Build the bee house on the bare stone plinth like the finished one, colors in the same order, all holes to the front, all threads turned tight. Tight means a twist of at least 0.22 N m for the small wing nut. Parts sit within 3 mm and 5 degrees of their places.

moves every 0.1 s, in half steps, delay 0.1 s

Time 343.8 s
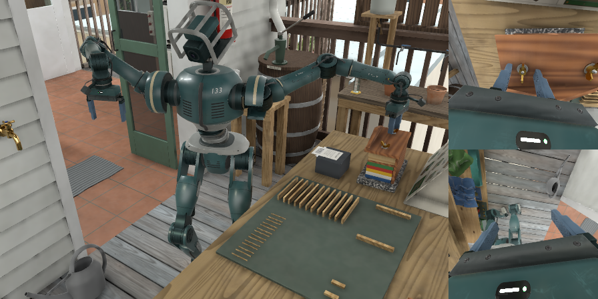C529 R388654592499600500403500523110e361605663 L672691630501600500436500423046e603629660

L499500502499394502500
L500500500499394502500
L500500500497394501500
L498500499497394501500
L498500499499394502500
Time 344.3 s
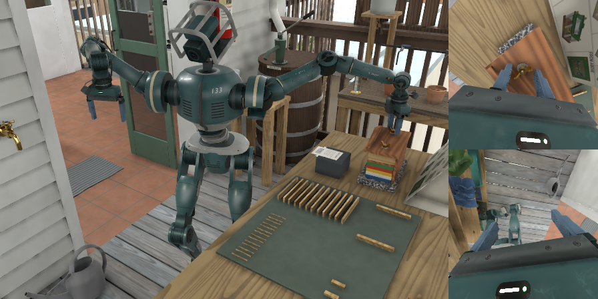C529 R388654592499600500403500523110e361605663 L672691630501600499528499404046e603624658

L500500500499396502500e498490488
L500500500500396500500
L500500500500394500500
L500500500499402502473
L500500500497438501500
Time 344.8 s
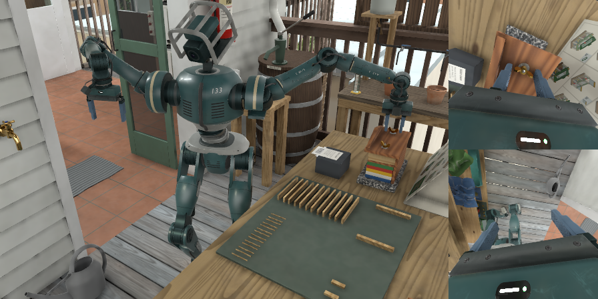C529 R388654592500600500403500523110e361605663 L672691630502600500595498470046e602620654

L500500500500484500500
L500500500501542498500
L495500502503588499500
L497498503502610501500
L498500499502616501500
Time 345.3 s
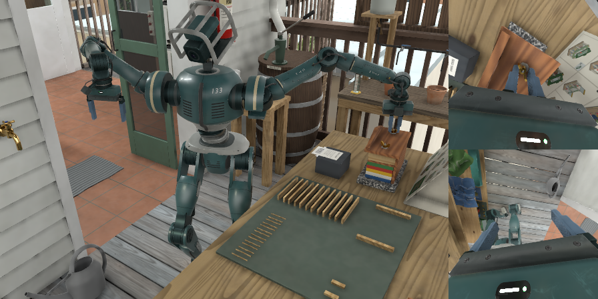C529 R388654592499600500403500523110e361605663 L672691630502600499594498467020e602620654

L498500499503616499500e504520521
L500500500501614498500
L500500500500614500500
L500500500503612499500
L501500498501612498500
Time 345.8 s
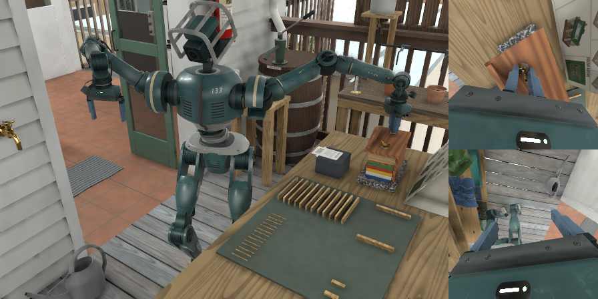C529 R388654592499600500403500523110e361605663 L672691630501600499517499401020e603625659

L501500498501612498500
L501500498501612498500
L501500498500612500500
L501500498500614500500e505522509
L502500496501598498500
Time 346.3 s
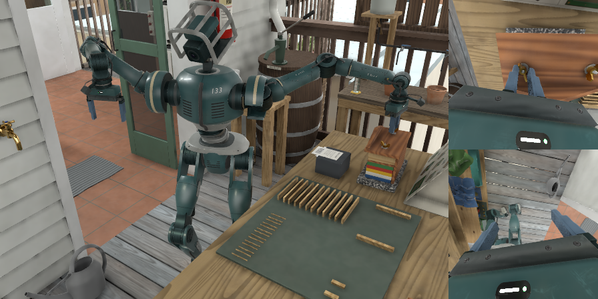C529 R388654592500600500403500523110e361605663 L672691630501600500424501435019e603629661

L502500496500518500500
L499500497499436502527
L498500499499396502500
L500500500498388499500
L500500500498388499500e497488497
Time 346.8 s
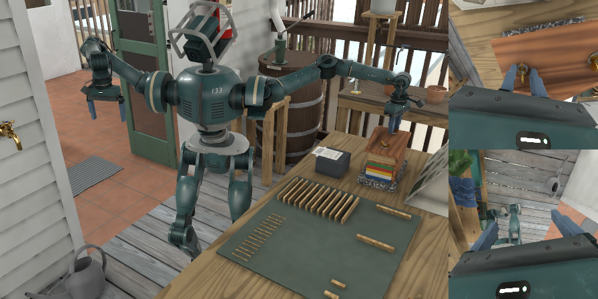C529 R388654592500600500403500523110e361605663 L672691630501600500425501433033e603629661

L500500500497388501500
L500500500497388501500
L500500500499386502500
L499500502499388502500
L500500500500388500500
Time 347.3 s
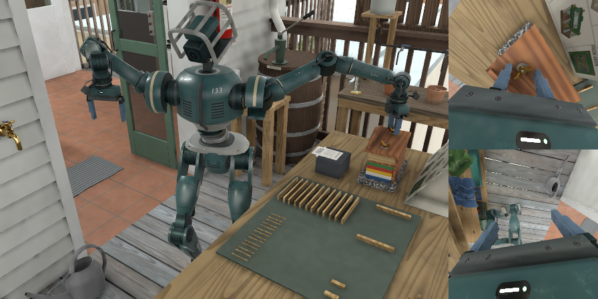C529 R388654592499600500403500523110e361605663 L672691630501600499520499402046e603625659

L500500500500388500500e498486490
L500500500497388501500
L500500500497388501500
L500500500499394502473
L500500500500432500500
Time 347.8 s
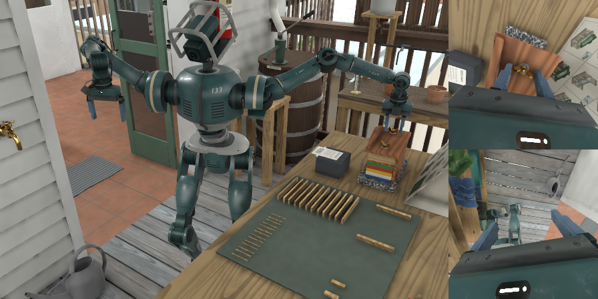C529 R388654592499600500403500523110e361605663 L672691630502600499595498468046e602621655

L500500500500474500500
hold
hold
L497500501
hold
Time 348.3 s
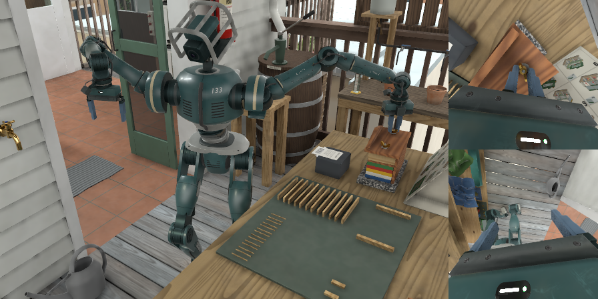C529 R388654592500600500403500523110e361605663 L672691630502600500600498498020e602619653

L498500499500508500500
L498500499500546500500
L498500499500588500500
L499500497502610501500
L501500498503614499500
